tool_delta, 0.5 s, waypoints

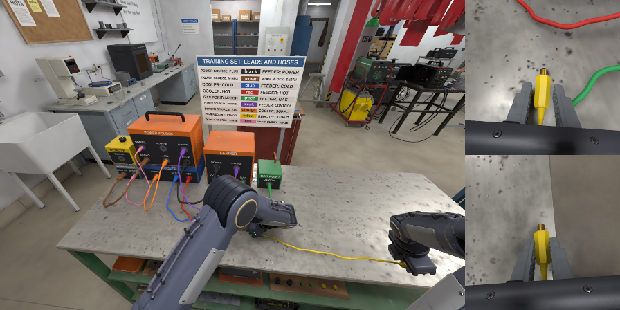R 556 603 229, 45 89 -5, -10 0 -99, 17. L 36 672 412, -65 71 29, 41 0 91, 26. Base. Camera 689, 0 59 81, 100 0 0

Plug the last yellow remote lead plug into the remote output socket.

R500500500500500500483 L500500500500500500474 B500500500
